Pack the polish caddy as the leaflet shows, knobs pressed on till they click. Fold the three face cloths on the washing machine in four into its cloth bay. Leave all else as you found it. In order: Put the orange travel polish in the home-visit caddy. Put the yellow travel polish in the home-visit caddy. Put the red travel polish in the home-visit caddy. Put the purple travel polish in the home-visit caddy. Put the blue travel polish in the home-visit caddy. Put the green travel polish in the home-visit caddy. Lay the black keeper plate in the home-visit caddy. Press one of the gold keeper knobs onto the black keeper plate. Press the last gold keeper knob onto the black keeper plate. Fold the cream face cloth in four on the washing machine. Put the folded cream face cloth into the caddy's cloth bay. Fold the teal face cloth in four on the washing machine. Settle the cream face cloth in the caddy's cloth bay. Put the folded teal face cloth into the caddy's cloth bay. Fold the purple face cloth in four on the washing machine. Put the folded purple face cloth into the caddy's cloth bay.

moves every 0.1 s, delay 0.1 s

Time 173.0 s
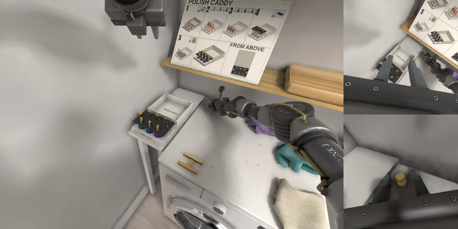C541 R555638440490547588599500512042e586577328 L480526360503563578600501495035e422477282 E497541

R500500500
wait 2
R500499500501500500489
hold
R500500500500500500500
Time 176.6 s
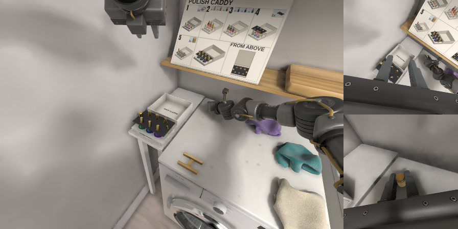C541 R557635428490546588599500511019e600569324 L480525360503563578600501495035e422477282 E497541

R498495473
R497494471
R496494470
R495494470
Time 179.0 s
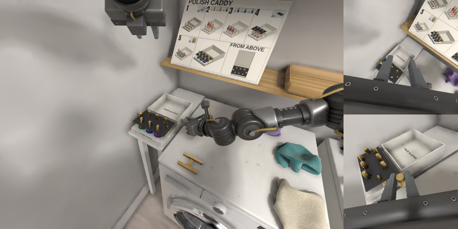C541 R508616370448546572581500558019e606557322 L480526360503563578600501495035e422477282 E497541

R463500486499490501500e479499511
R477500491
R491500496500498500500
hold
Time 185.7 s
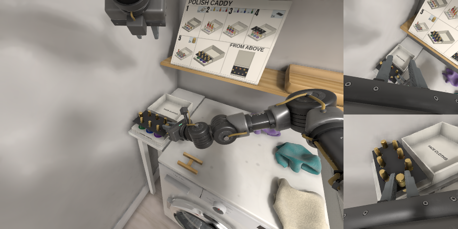C541 R489624370439545566573500568019e592566328 L480526360503563578600501495035e422477283 E497541

R500511499
R500512499
R500513499
hold
hold
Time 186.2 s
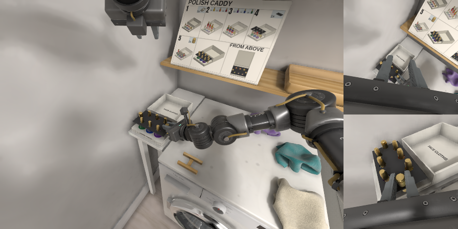C541 R489625371439544566574500568019e592566328 L480526360503563578600501495035e422477283 E497541

R500512499
hold
hold
R500513499
hold
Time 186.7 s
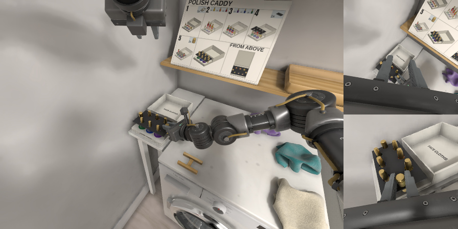C541 R489625371439544566574500568019e592566328 L480526360503563578600501495035e422477283 E497541

R500514499
R500515499
hold
hold
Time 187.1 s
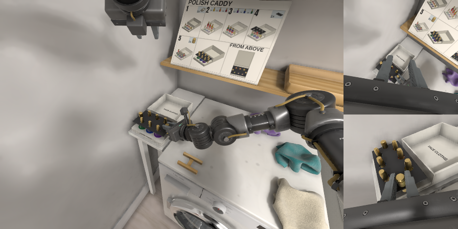C541 R489625371439544566574500568019e592567328 L480526360503562578600501495035e422477283 E497541

R500516498 L499501503
R500517498
R500518498
R500519498
hold
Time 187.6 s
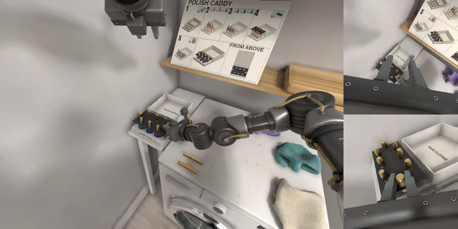C541 R489625371439543566574500568019e592567328 L480525360503562578600501495035e422477283 E497541

hold
hold
hold
R500514499
R500512499
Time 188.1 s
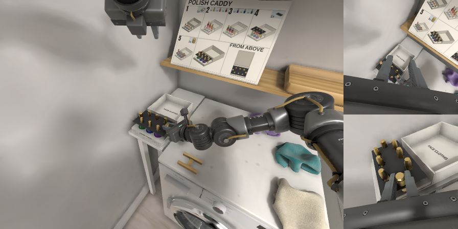C541 R489625371439543566574500568019e592568328 L480525360503562578600501495035e422477283 E497541

R500510499
R500508499
R500507499
R500505499e497493502
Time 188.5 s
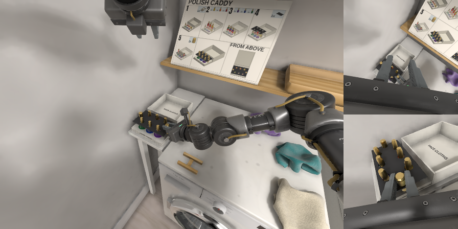C541 R489625370439544566574500568019e592567328 L480525360503563578600501495035e422477282 E497541

R500503499
R500501499
hold
hold
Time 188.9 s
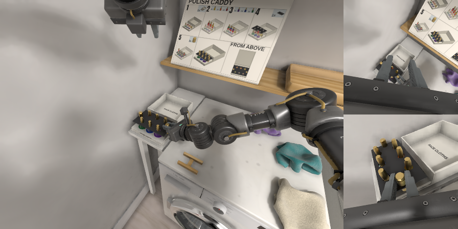C541 R489625370439545565573500568019e592565328 L480525360503563578600501495035e423477282 E497541

hold
R500500499
R500499499
R500498499
hold
R500498499
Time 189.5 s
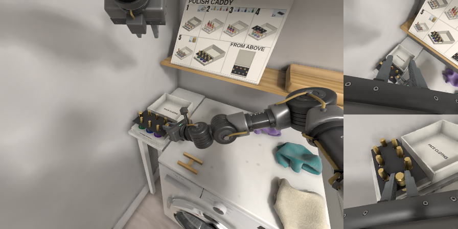C541 R489625370439546565573500568019e592565328 L480525360503563578600501495035e423477282 E497541

hold
hold
R500497499
R500495499
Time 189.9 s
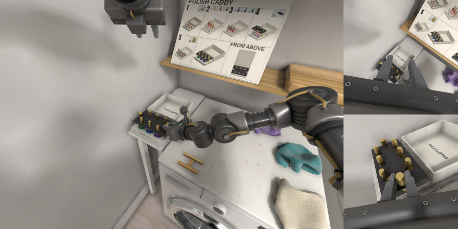C541 R489625370440546565573500568019e591564328 L480525360503563578600501495035e422477282 E497541

R500493499
R500493500
R500494500
R500495500
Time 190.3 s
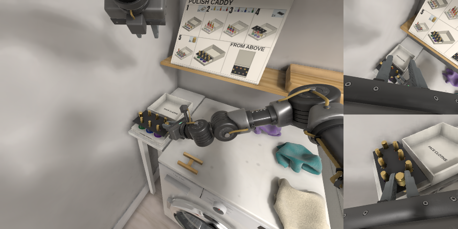C541 R489622370439546565573500568019e592562328 L480525360503563578600501495035e422477282 E497541

R500497500
hold
R500501500
R500502500
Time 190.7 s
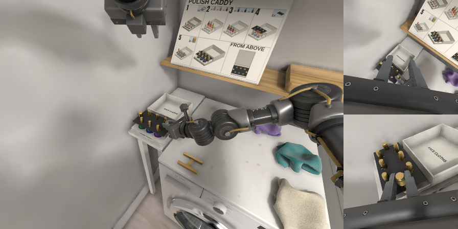C541 R489621370439546565573500568019e592561328 L480525360503563578600501495035e422477282 E497541

R500503500
R500504500
R500504500
R500504499
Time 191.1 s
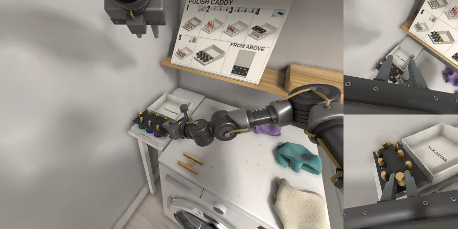C541 R489622370440546565573500568019e592562328 L480525360503563578600501495035e422477282 E497541

R500503499
R500503500
R500503500
R500503500
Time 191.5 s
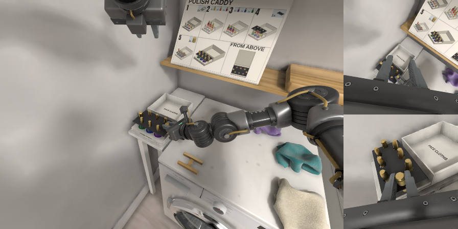C541 R489624370440546565573500568019e592563328 L480525360503563578600501495035e422477282 E497541

R500503499
R500503500
hold
hold
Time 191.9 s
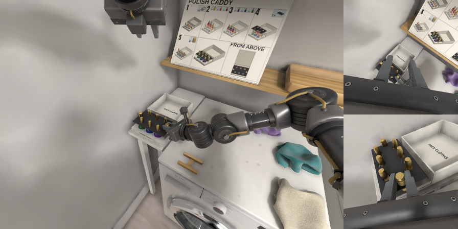C541 R489625370439546565573500568019e592565328 L480525360503563578600501495035e422477282 E497541

hold
R500501499500500500512
hold
hold
hold
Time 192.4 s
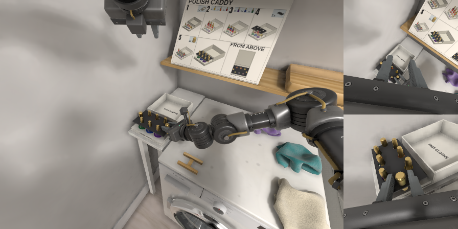C541 R489625370439546565573500568031e592565328 L480525360503563578600501495035e422477282 E497541

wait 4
R500495500
R501491500
R501487500
R501487499
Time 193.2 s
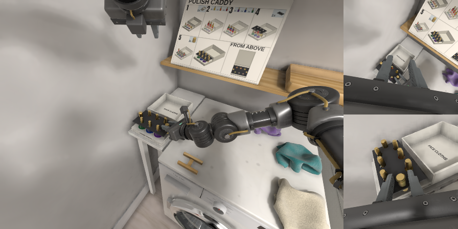C541 R489623370439546565573500568031e592564328 L480525360503563578600501495035e423477282 E497541

R501486499
R501488499499500499495
R499492500495499496500e492476504
R498496500491499492491
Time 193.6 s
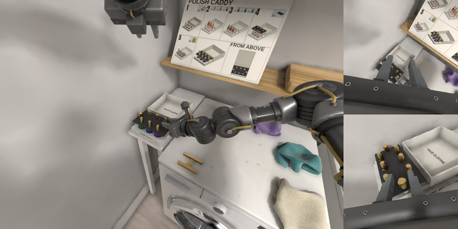C541 R489618369440549563573500569025e592557328 L480525360503563578600501495035e422477282 E497541

R499498501489500489500
R499499501488500488496
R500500501488501488500
R501500500488501489495
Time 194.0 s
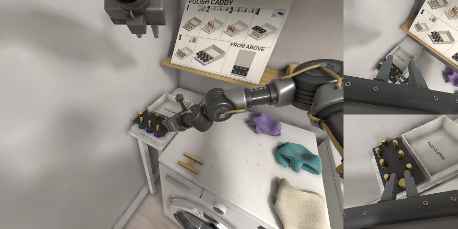C541 R489617370447564556573500569018e586547330 L480525360503563578600501495035e423477282 E497541

R500499500488500489500
R500498500488500488497
R500498500487500488500
R500498500488500488500
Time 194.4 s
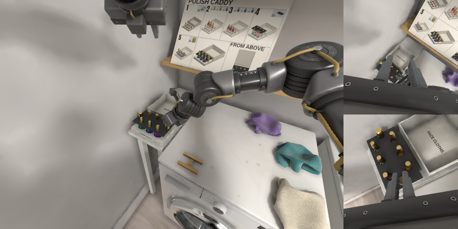C541 R489617370459580544573500568009e576538330 L480525360503563578600501495035e422477282 E497541

R500498500488500489500
R500498500488500489491
R501497500488500489500
R501498499489500489500
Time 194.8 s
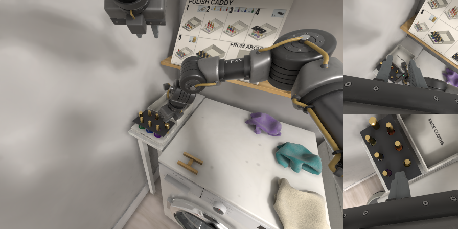C541 R489616370472591530573500569000e565532330 L480525360503563578600501495035e422477282 E497541

R500501499493500493500
R500505499497500497500
R501507500
R501507500
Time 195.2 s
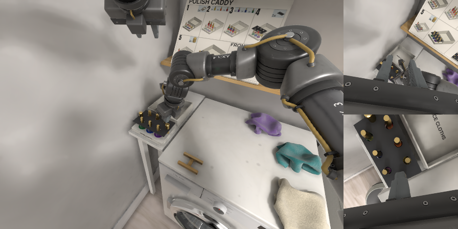C541 R490617370480596522573500569000e557530329 L480525360503563578600501495035e423477282 E497541

R500505500
hold
hold
hold
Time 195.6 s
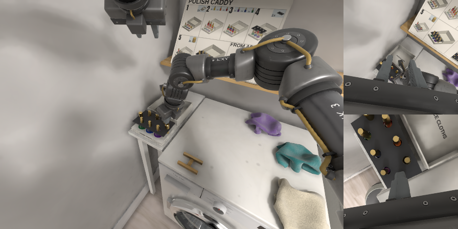C541 R490619370480596522573500569000e556532330 L480525360503563578600501495035e423477282 E497541

hold
R501501500
R500502500
R500503500
R500504500
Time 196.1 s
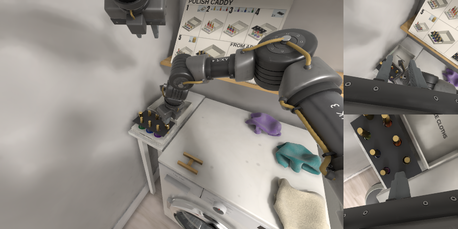C541 R490619370480596522573500569000e556532330 L480525360503563578600501495035e422477282 E497541

R500504500
R500504500
R500504500
R500505500
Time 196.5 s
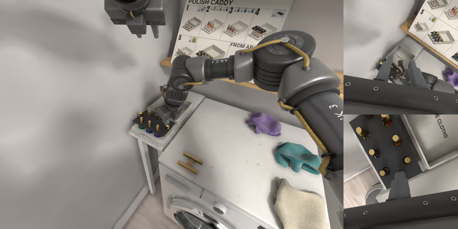C541 R490620370480595522573500569000e556533330 L480525360503563578600501495035e422477282 E497541

hold
hold
R500506500
R500507500
R500508500
R500509500
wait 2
R500510500
R500511500
R500512500
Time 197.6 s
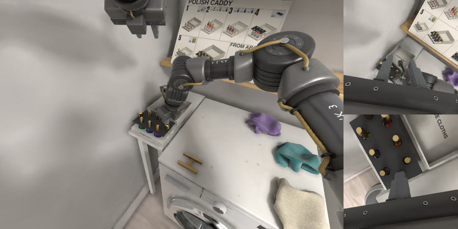C541 R489620370480595523573499568000e556533331 L480525360503563578600501495035e422477283 E497541

R500513500
hold
R500512500
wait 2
R500513500
R500514500
R500515500
R500516500
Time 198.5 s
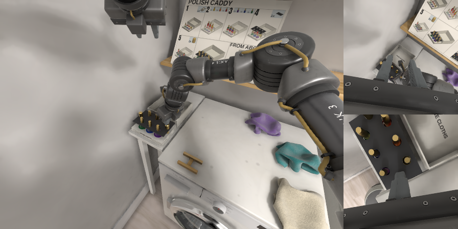C541 R489621371479595523573499568000e556534331 L480525360503562578600501495035e422477283 E497541

hold
hold
R500517500
R500518500
R500519500
R500520500
hold
hold
R500521500
R500522500
R500523500
R500524500
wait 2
R500525500
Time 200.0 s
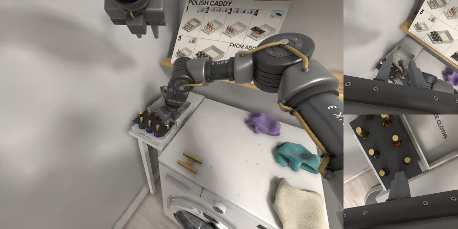C541 R489621371479595524573499568000e556534332 L480525360503562578600501495035e422477284 E497541

R500526500
R500527500
R500528500
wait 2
R500525500e494509502
R500522500
R500519500
R500516500
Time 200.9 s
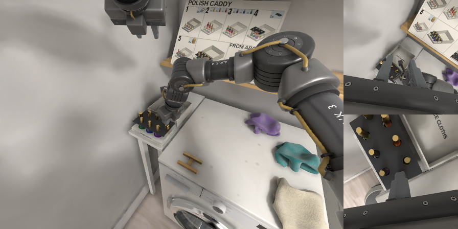C541 R489621371479595524573499568000e556533331 L480525360503562578600501495035e422477284 E497541

R501513500
R501510500
R501506500
R501504500
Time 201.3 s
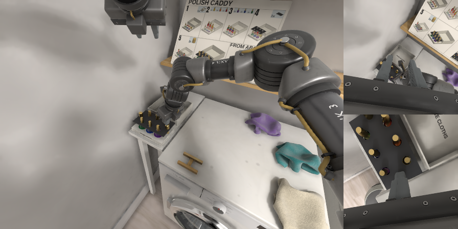C541 R490621370479595523573500569000e556533331 L480525360503563578600501495035e422477283 E497541

R501503500
hold
hold
R501497499
R501491499
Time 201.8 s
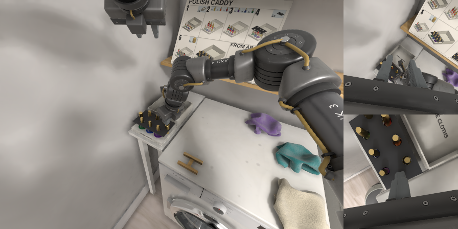C541 R490621370480595522573500569000e556533330 L480525360503563578600501495035e423477282 E497541

R500486500
R502485500501501501510
R511486498505502504500
R522488496510503508520
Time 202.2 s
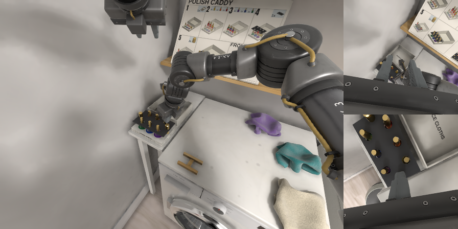C541 R490616370480595522573500568000e557530329 L480525360503563578600501495035e423477282 E497541

R529489495513503511500
R531489495514503512516
R530489494514503512500
R528489494514503512509
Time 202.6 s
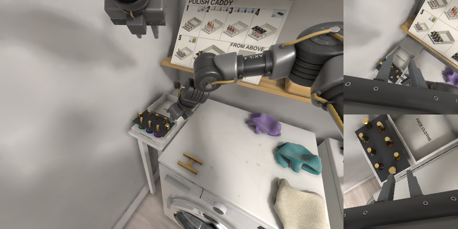C541 R500611368469587538576499565031e577529327 L480525360503563578600501495035e422477282 E497541

R528489494514504512500
R528490494512504511500
R519494496508502507500e533508488
R508497499
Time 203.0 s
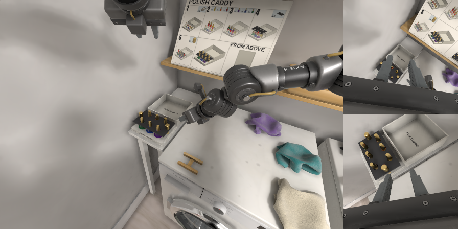C541 R511607366458572555579500561040e599533322 L480525360503563578600501495035e423477282 E497541

hold
hold
R499501500
hold
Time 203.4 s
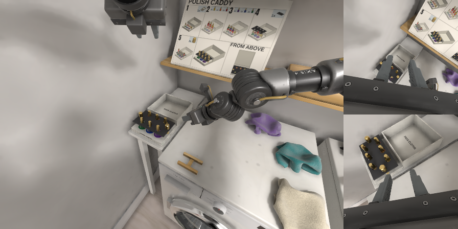C541 R513606366457570557579500561040e602534321 L480526360503563578600501495035e423477282 E497541

hold
R501501500
hold
hold
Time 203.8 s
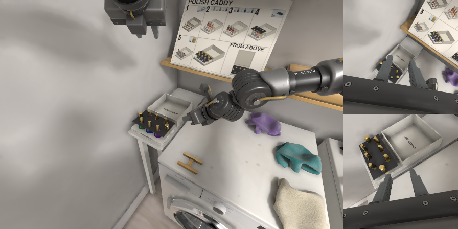C541 R513606366456570557579500561040e602534321 L480525360503563578600501495035e422477282 E497541

hold
hold
hold
B500500493
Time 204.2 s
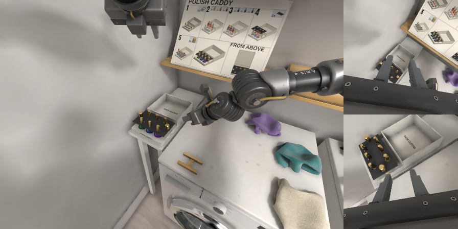C541 R514606366457570557579500561040e602534321 L480525360503563578600501495035e422477282 E497541

B500500481
R501500499 L501500500 B500500466
R503500499 B500500453
L504500500 B500500442
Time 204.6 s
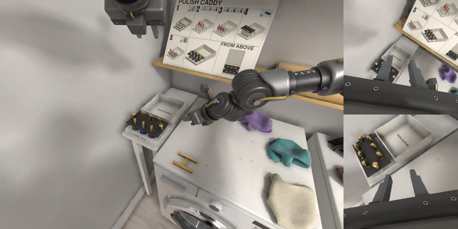C541 R514606365457570557579500561040e601534323 L480526360503563578600500495035e422477281 E497541

R503500500 B500500435
L501500499 B500500428
B500500425
B500500424
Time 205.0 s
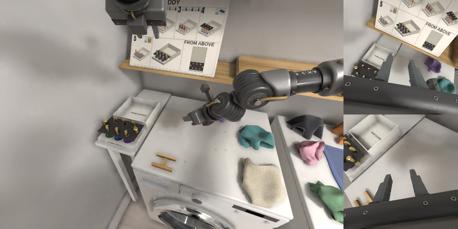C541 R514607365457570557579500561040e600534323 L481526360503563578600501495035e421477280 E497541

B500500425
B500500429
B500500437
B500500447
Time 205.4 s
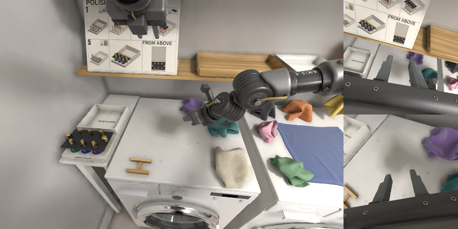C541 R514607365456570557579500561040e602534321 L481526360503563578600501495035e423477282 E497541

B500500458
R498500500 B500500469
R498500500 L498500500 B500500483
R498500500 L497500500
